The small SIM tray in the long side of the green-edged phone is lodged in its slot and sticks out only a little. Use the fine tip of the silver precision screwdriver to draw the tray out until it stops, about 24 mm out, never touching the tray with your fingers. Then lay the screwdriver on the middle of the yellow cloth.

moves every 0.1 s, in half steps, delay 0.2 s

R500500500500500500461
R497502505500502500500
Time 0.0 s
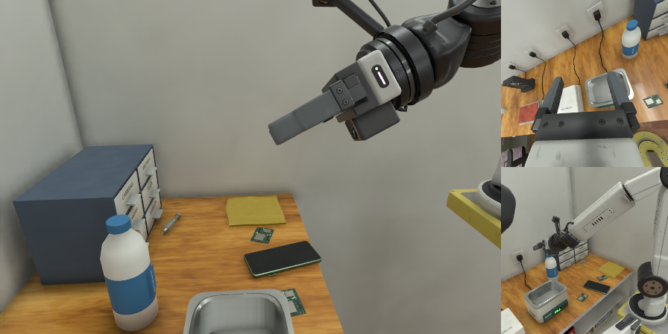C523 R502524316412546490507532594068

R491504514500506498500
R480510536491518496500
R467520561480534492500
R458530577469548491500
R456534584463556490500
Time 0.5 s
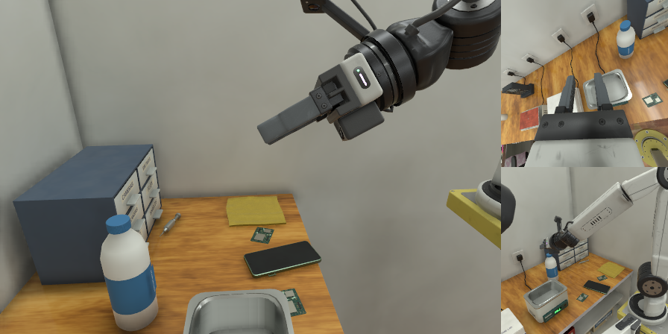C523 R500525319412547494512534593029

R457536582457560492500
R460536577455560494500
R463538572456560496500
R466538567456560498500
R468538565457562502500
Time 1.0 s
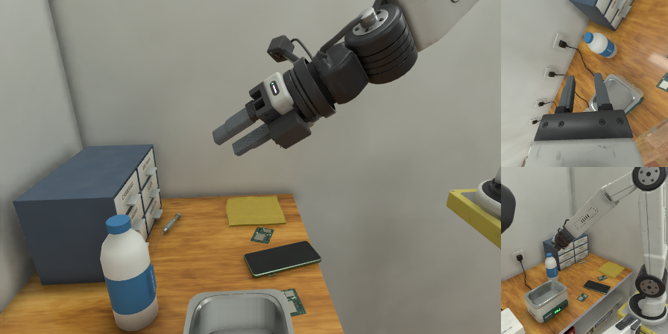C523 R488534342420557521558561554029

R469538563458562504500
R469538561460562505500
R471538560460562505500
R472538558461562507500
R474538555461562509500
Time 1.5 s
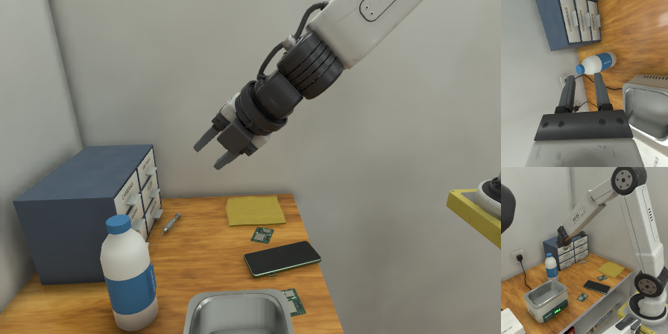C523 R480544358436567537569572491029

R473538553461562511500
R473540553462562513500
R473540551464562514500
R474540549464564514500
R474540549464564514500
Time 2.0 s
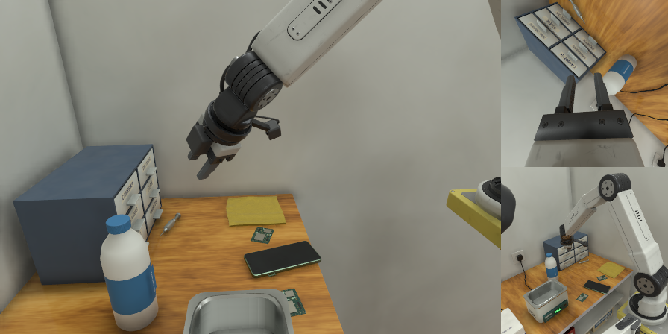C523 R473555373452576544540563433029

R474540549464564514500
R474542549467564516500
R474542549467564516500
R474544547467564518500
R474544547469564517500
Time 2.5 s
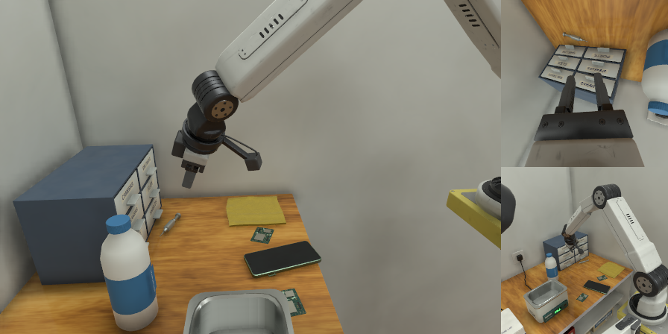C523 R466566386467584542484539409029

R474546547469564517500
R472546548467564518500
R470550546467564518500
R470552546469564517500
R470556546469564516500
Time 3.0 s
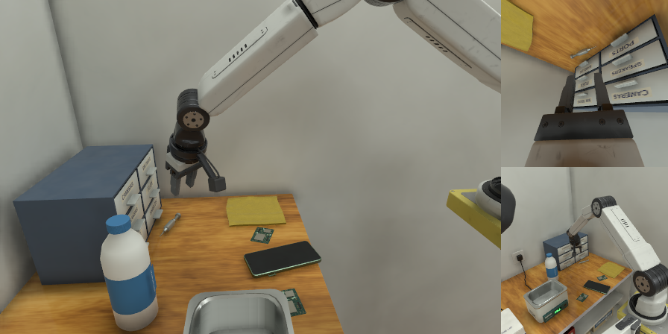C523 R459578398475591533431507428029

R468558548467564518500
R466566549469560517500
R464574549475552516500
R467574543484536512500
R470566532494518510500
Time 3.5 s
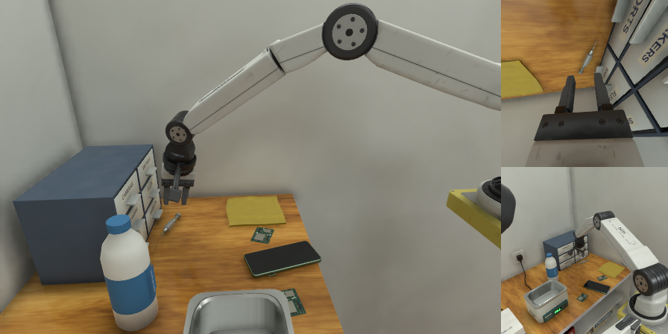C523 R451593411476595520404481479029

R480548521
R490528511
R495512503
hold
hold
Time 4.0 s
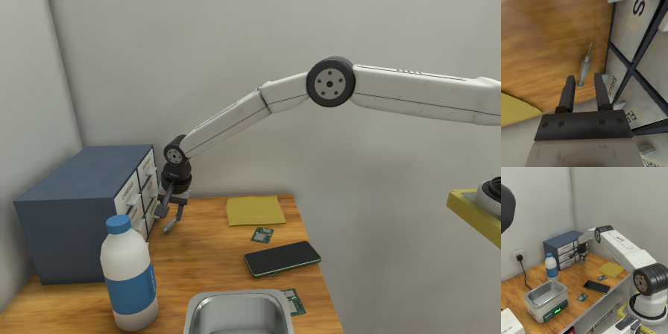C523 R445606417474595519404475492029

hold
hold
R498506500500500502500
R496512501
R494520501
R492522502500498500500
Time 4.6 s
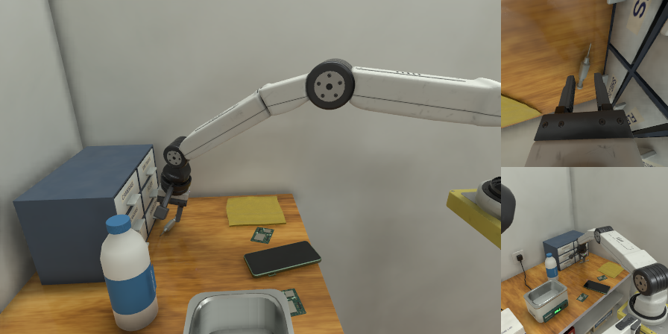C523 R445607417473594519404474492029

R492524502
R493520504
R497514503
R498506500500500500488
R498502500
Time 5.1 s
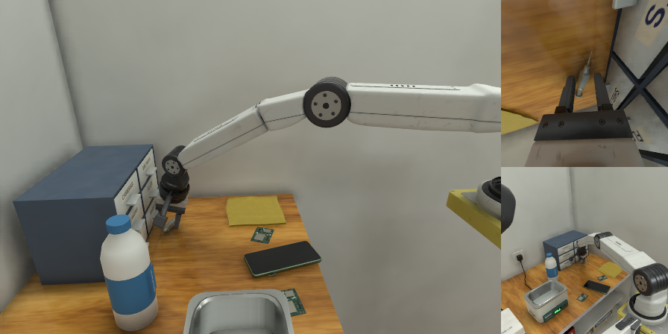C523 R443612418473594519404474491029

R498502500500500500472
R500504500
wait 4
R507502496500500498500
R518498490497500495500
R536490477495506489500
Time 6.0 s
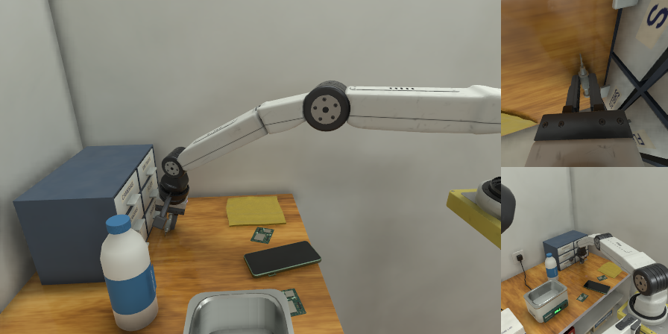C523 R443613418473594519404474491014

R552480465492514483500
R554476457490526484500
R551476455490538484500
R544480459492546485500
R538482462495548487500
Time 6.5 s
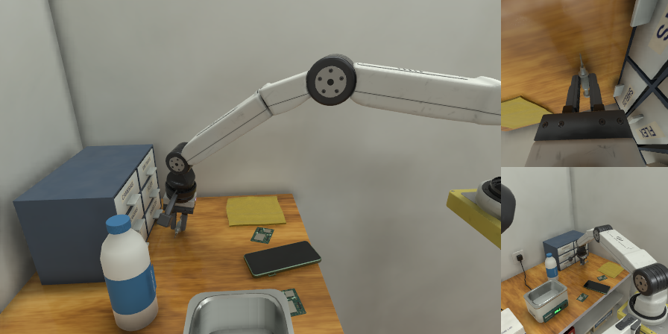C523 R451611412482597516402482499014

R533488464497548488500
R529490465500548490500
R527498465502546489500
R524504470502544491500
R523516474504538491500
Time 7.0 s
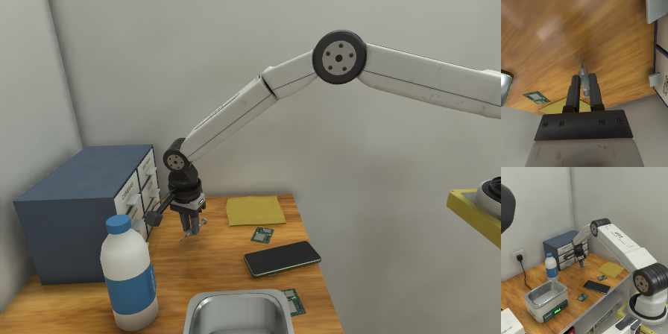C523 R462606401501599515410495543014

R517526477504528491500
R511530485503516493500
R506530492
R501520498
R500510498
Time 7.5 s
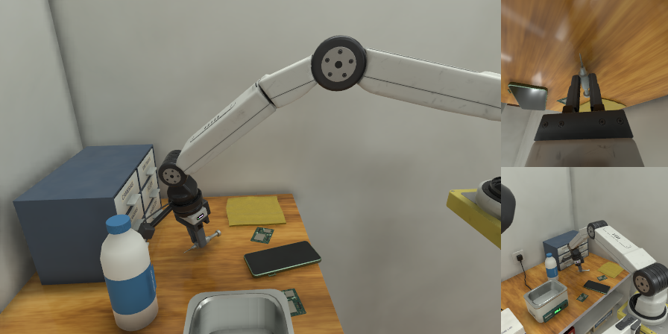C523 R467610395513598515426499567014

hold
R500502500
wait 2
R500502500500500498519
R500500500
R500492500498500500500
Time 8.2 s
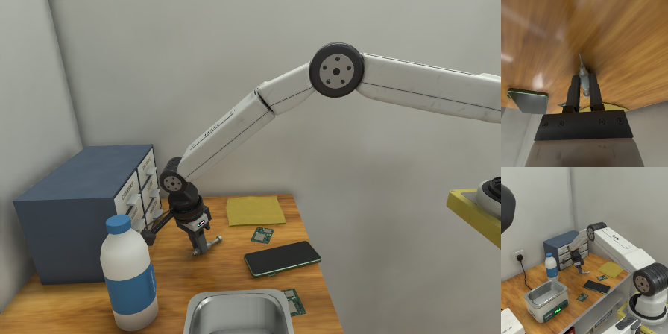C523 R467613394513598515426499568014

R500482500493500506500
R500478500477498516500
R502478500459498526500
R503482503452500534500
R503488503458500539500
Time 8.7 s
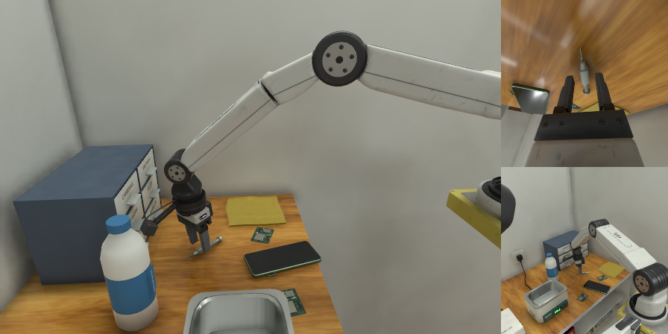C523 R467610394509599508426501567033

R501496504469502536500
R499504504480504527500
R499510502489504515500
R498512499
hold
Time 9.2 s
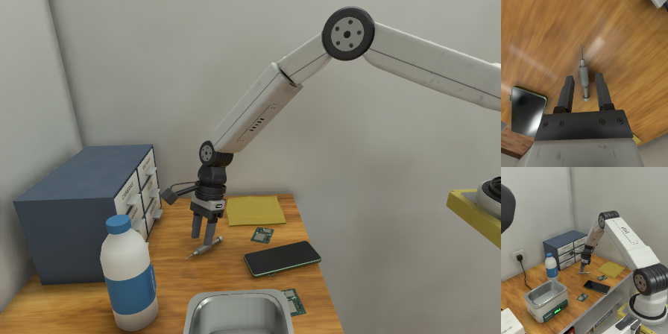C523 R468608395478594475426500567033

hold
R500500500
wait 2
R500502500500500500497
R501506498500502500500
R499514494
R496518493
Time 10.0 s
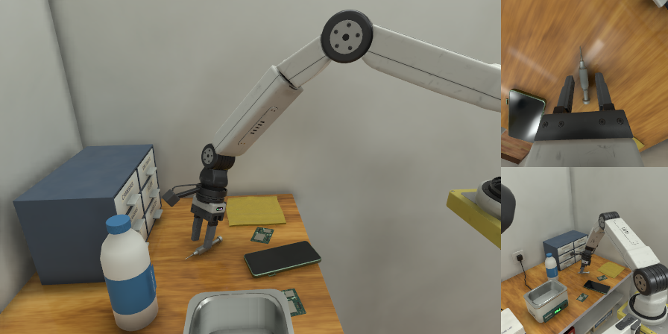C523 R467610395477594475427500568033

R497518495
R497514497
R498510499
hold
R500502500
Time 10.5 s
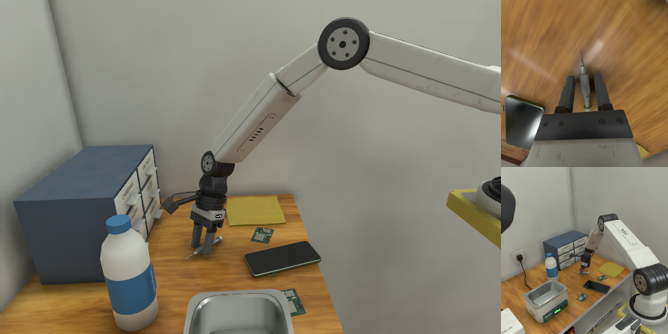C523 R467614393477594475427500568030

R500500500500500502471
hold
hold
hold
hold
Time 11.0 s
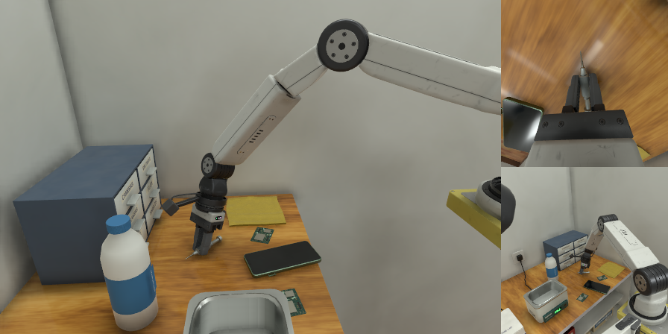C523 R467614393476594475427500568015

hold
R502492500
R503478497
R517452492503502495500
R536430486506504490500
R562428477515506476500
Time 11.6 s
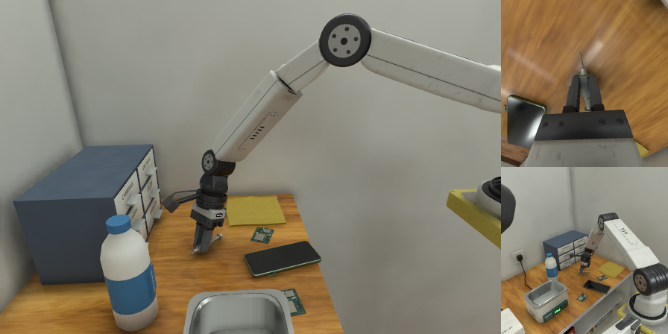C523 R467611393476594475427500569013

R586438472524508464500
R598454469533510457500
R599468469541508457500
R599482469549506462500
R596492471554502469500
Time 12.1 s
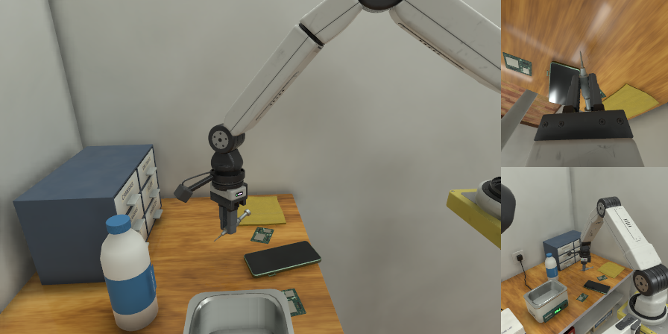C523 R487596386501600496433504574013

R589508475556498475500
R577526480553492480500
R556540485533492482500
R533546490513496487500
R513536495502500491500
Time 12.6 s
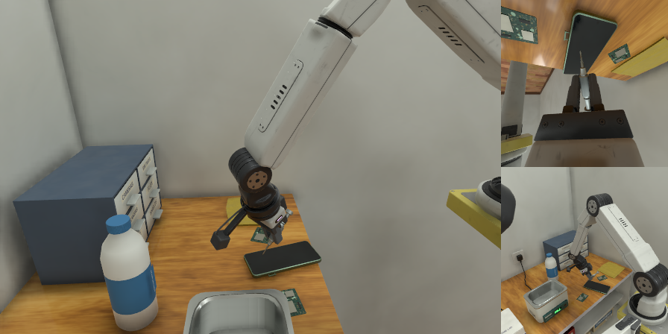C523 R509597380524589540430487570013

R503520497
hold
R500502500
hold
hold
hold
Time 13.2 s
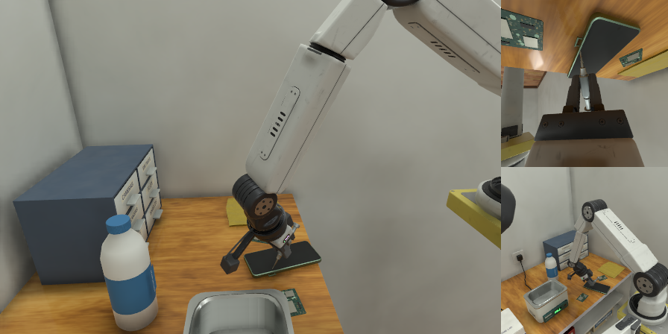C523 R512604379528586542429489570013

R500502500
R498506499
R498510499
R500512498
R500514500
R498512500
R498508500
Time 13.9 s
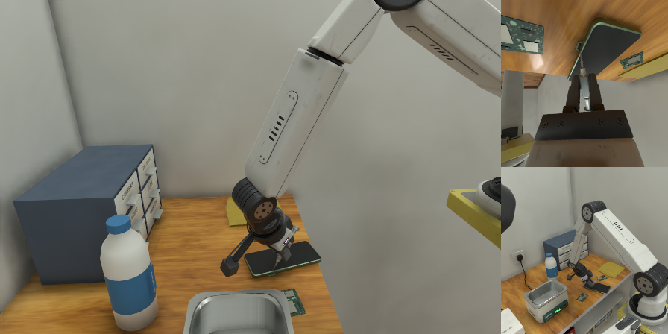C523 R512606378528586542429489570013

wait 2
R502504500
R501504498
R503504495
R503504493
R503504493
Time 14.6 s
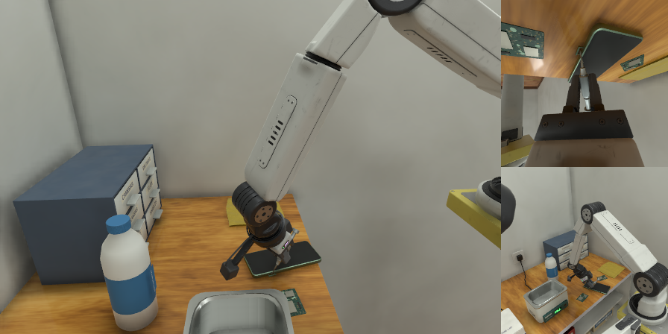C523 R512607378528586542429488570013

R503504493
R503504495
R503504495
R503504493
R504504493
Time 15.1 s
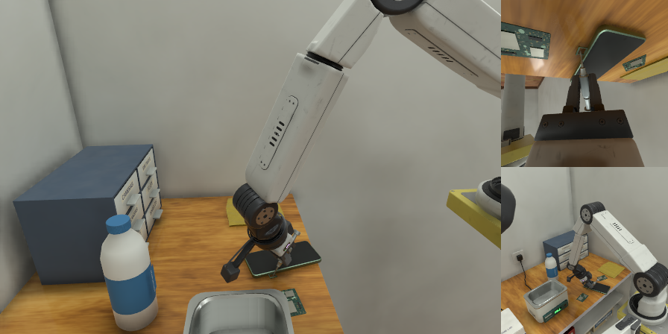C523 R512607377528586542429488570013

R504504493
hold
R503502495
R504502493
R504502493
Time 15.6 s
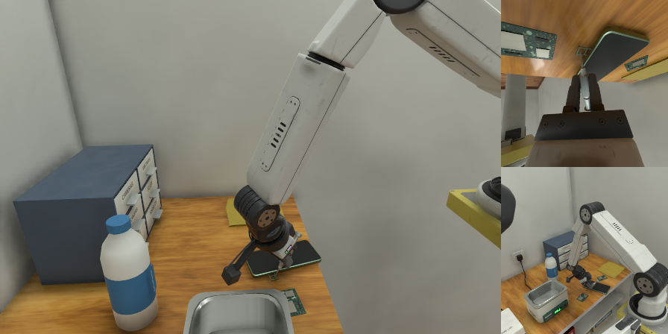C523 R512607376528586542429488570013

R503502493
R503502495
hold
hold
hold
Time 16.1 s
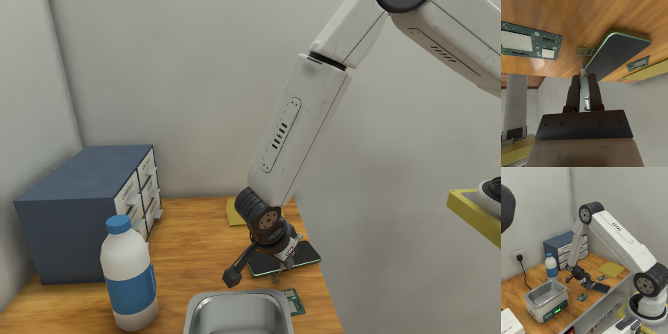C523 R513607374528586542429488570013

hold
R502494500500500500500
R500482502500500502500
R497458515497504507500
R493440532493512512500
R486440553480518513500
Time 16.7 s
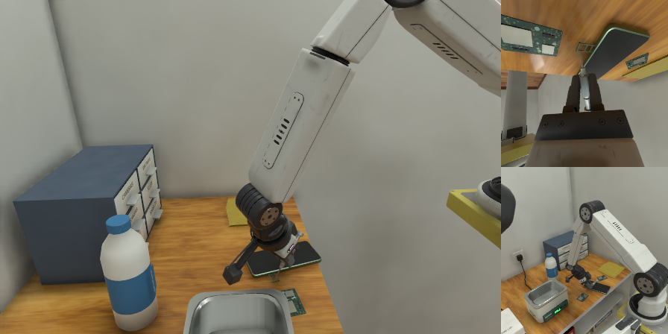C523 R513605374527587542429488570013

R483454568470522513500
R479468579465522516500
R476482584463520519500
R474492590464516523500
R472498593468514528500
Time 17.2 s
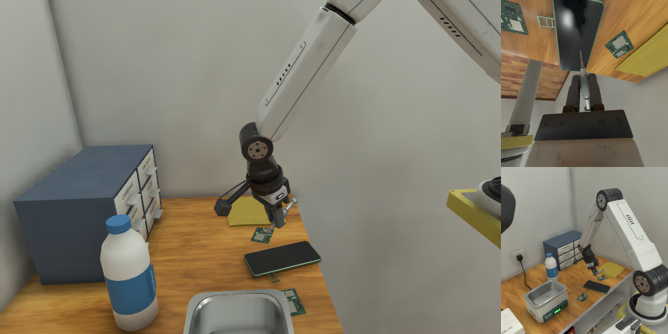C523 R509592390520596517444497583013

R473506597472510531500
R471512597477508534500
R471520597482506537500
R471528595488504536500
R474540590493504532500
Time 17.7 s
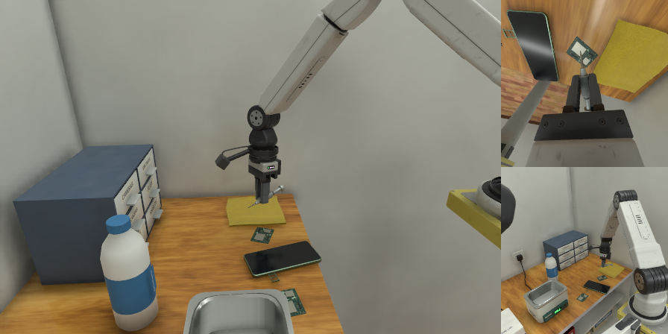C523 R503593413497600492452506588013

R478548581497502530500
R484556563498502519500
R490558543500502508500
R493550522500502502500
R498538509500502500500
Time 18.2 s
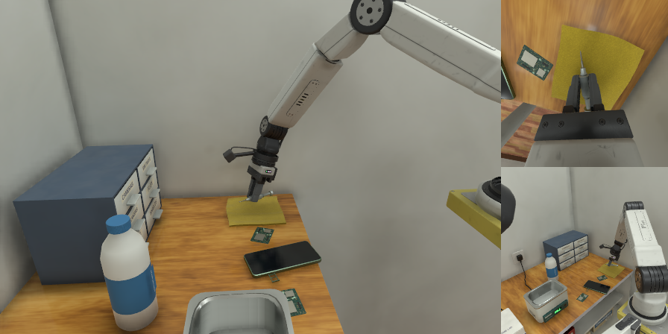C523 R496605436470594485454499589013

R500522502
R500510502
hold
R500502500
R500500500498500500500
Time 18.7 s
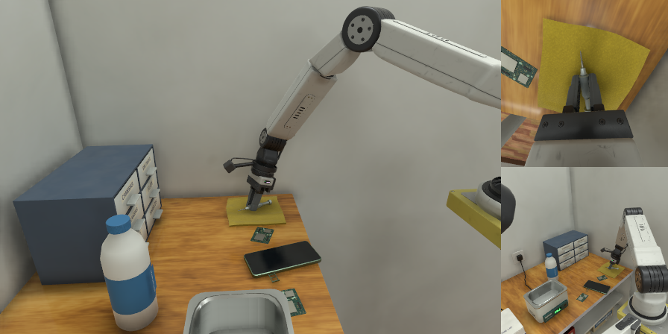C523 R496613438470594486455499590013

hold
R500500500
hold
R500502498
R500502500500500498510
R500502500500500498506
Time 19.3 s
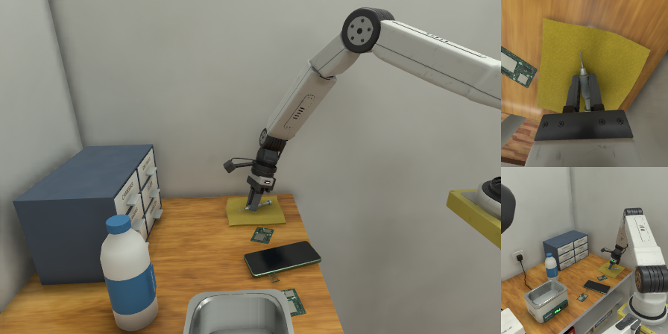C523 R496613438469594485455500590013

R500500500500500500500
hold
R502498500
R502492501
R507480503500500500507
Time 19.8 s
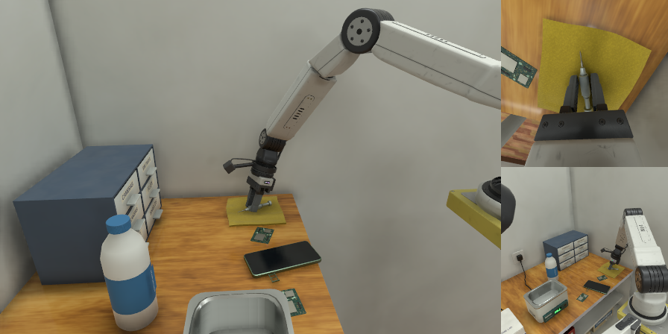C523 R496613438470594485455500590019

R515462503
R521446501500500500540
R526438498500500500540
R528436496500500500521
R530434495
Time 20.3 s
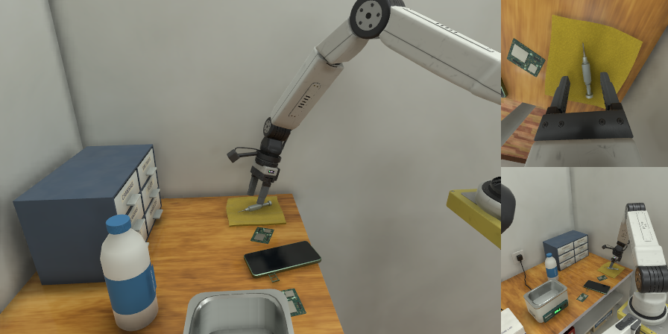C523 R499604438470594485456500590058

R529438493
R527444492
R521456493
R514472497
R508486498
